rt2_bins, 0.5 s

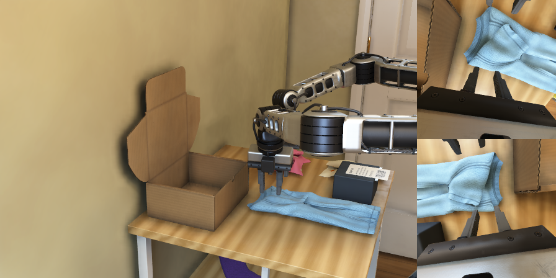R 511 -63 69, -1 27 -96, 100 9 1, 34. L 497 68 74, 0 -15 -99, -99 -10 1, 33. Base. Camera 181 1251 652, 36 -87 -34, -92 -38 0

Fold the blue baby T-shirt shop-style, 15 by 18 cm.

0 129 131 117 134 130 107 176 146 120 112 125 127 104 178 128 128 128
